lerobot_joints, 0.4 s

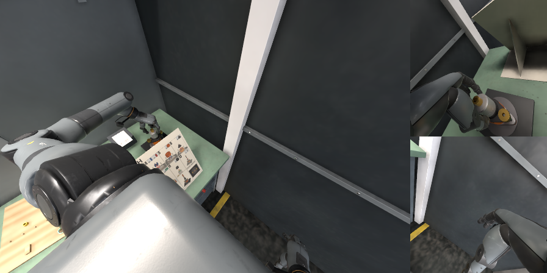R joints -47 17 -27 123 -22 -39 29, 291 -199 835, 1 1 -100, 100 0 1, 96, tips 17 -13 122, 29 106 123, 6 107 125, -18 107 121. L joints -33 66 22 83 110 -64 -76, 310 621 935, 0 0 -100, -79 61 0, 29, tips 16 -15 123, 26 -78 125, 6 -44 75, -13 -41 66. Torso joints 796. Base. Head 40 52. Camera 108 49 1544, 48 40 -78, 64 -77 0
{"right_j1.pos": -47.3, "right_j2.pos": 16.7, "right_j3.pos": -27.3, "right_j4.pos": 122.8, "right_j5.pos": -21.6, "right_j6.pos": -38.9, "right_j7.pos": 29.4, "right_grip.pos": 100, "right_thumb_x.pos": 16.8, "right_thumb_y.pos": -12.8, "right_thumb_z.pos": 121.9, "right_index_x.pos": 29.1, "right_index_y.pos": 106.0, "right_index_z.pos": 123.5, "right_middle_x.pos": 5.6, "right_middle_y.pos": 107.0, "right_middle_z.pos": 124.6, "right_ring_x.pos": -18.0, "right_ring_y.pos": 106.8, "right_ring_z.pos": 121.1, "left_j1.pos": -33.3, "left_j2.pos": 66.3, "left_j3.pos": 22.0, "left_j4.pos": 82.7, "left_j5.pos": 110.4, "left_j6.pos": -63.8, "left_j7.pos": -76.3, "left_grip.pos": 31, "left_thumb_x.pos": 16.3, "left_thumb_y.pos": -14.9, "left_thumb_z.pos": 123.3, "left_index_x.pos": 26.3, "left_index_y.pos": -77.8, "left_index_z.pos": 125.1, "left_middle_x.pos": 5.6, "left_middle_y.pos": -43.7, "left_middle_z.pos": 74.6, "left_ring_x.pos": -13.2, "left_ring_y.pos": -40.7, "left_ring_z.pos": 66.2, "t1.pos": 796.0, "forward.pos": 0.0, "left.pos": 0.0, "turn_left.pos": 0.0, "pan.pos": 40.0, "tilt.pos": 51.6}

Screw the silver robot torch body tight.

{"right_j1.pos": -47.3, "right_j2.pos": 16.7, "right_j3.pos": -27.3, "right_j4.pos": 122.8, "right_j5.pos": -21.6, "right_j6.pos": -38.9, "right_j7.pos": 29.5, "right_grip.pos": 100, "right_thumb_x.pos": 16.8, "right_thumb_y.pos": -12.7, "right_thumb_z.pos": 121.9, "right_index_x.pos": 29.1, "right_index_y.pos": 105.9, "right_index_z.pos": 123.5, "right_middle_x.pos": 5.6, "right_middle_y.pos": 107.0, "right_middle_z.pos": 124.6, "right_ring_x.pos": -18.0, "right_ring_y.pos": 106.8, "right_ring_z.pos": 121.1, "left_j1.pos": -33.4, "left_j2.pos": 66.3, "left_j3.pos": 22.0, "left_j4.pos": 82.7, "left_j5.pos": 110.5, "left_j6.pos": -63.9, "left_j7.pos": -76.5, "left_grip.pos": 20, "left_thumb_x.pos": 17.0, "left_thumb_y.pos": -21.7, "left_thumb_z.pos": 123.4, "left_index_x.pos": 25.3, "left_index_y.pos": -72.5, "left_index_z.pos": 125.1, "left_middle_x.pos": 5.6, "left_middle_y.pos": -44.1, "left_middle_z.pos": 74.5, "left_ring_x.pos": -13.3, "left_ring_y.pos": -40.6, "left_ring_z.pos": 66.3, "t1.pos": 795.9, "forward.pos": 0.0, "left.pos": 0.0, "turn_left.pos": 0.0, "pan.pos": 40.0, "tilt.pos": 51.6}
